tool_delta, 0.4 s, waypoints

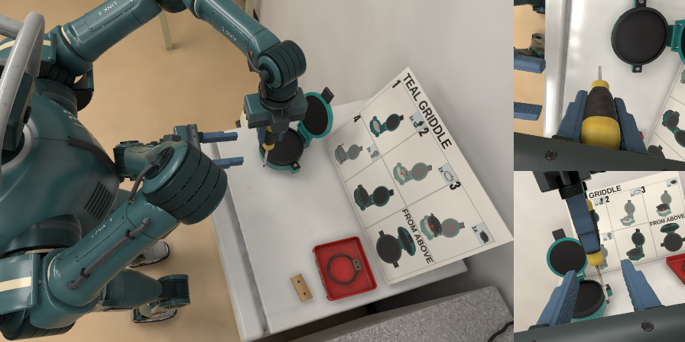R -20 675 377, 96 16 22, 22 0 -97, 50. L 56 660 402, -2 100 -4, 97 3 24, 29. Base. Camera 1743, 4 90 43, 100 -4 0

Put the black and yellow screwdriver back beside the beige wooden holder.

R500500500 L497473501503499500472 B500500500
